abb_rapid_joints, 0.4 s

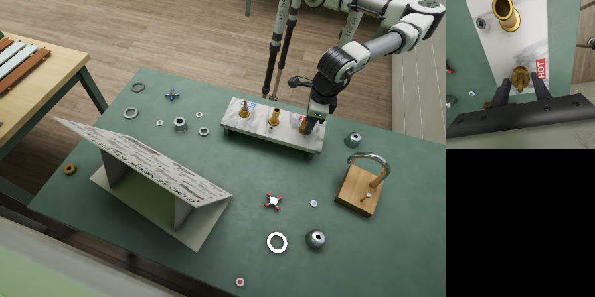R joints -66 98 87 99 82 91 47, 737 138 111, 0 -1 -100, -99 -16 0, 44. Torso joints 589. Base. Camera 1284 115 719, -48 -24 -84, -44 90 0
MoveAbsJ [-65.8,97.6,87.1,99.5,81.8,91.3,46.9], vmax, fine, tool0;
g_MoveTo 43.9;
Set_torso [589.2];
Set_base [0.0,0.0,0.0];

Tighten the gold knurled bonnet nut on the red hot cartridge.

MoveAbsJ [-66.0,99.6,88.9,99.6,80.2,89.0,-1.3], vmax, fine, tool0;
Set_torso [590.5];
